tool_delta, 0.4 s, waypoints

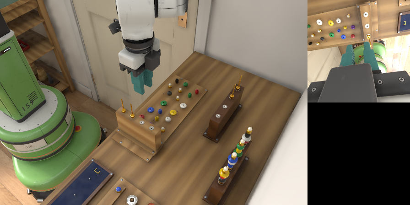R -43 475 485, 1 100 0, -59 0 -80, 22. Base. Camera 688, -2 75 67, 100 3 0

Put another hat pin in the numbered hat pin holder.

R475529540500500500500 B500500500
